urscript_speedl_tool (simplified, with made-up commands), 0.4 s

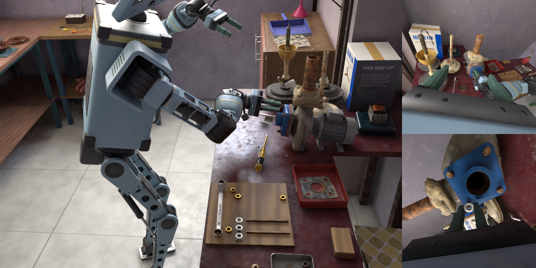R 279 869 1507, 98 16 -14, -13 97 18, 22. L 110 593 1706, 79 39 -48, -52 0 -85, 90. Base. Camera 1773, -3 55 83, 100 6 0

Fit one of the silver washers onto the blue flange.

right: speedl(in_tool([0.000, 0.000, 0.021, 0.00, 0.00, 0.00]), a=5)
right: rq_move(213)
left: speedl(in_tool([0.000, 0.000, 0.000, 0.00, 0.00, 0.00]), a=5)
left: rq_move(46)
set_base([0.000, 0.000, 0.000])
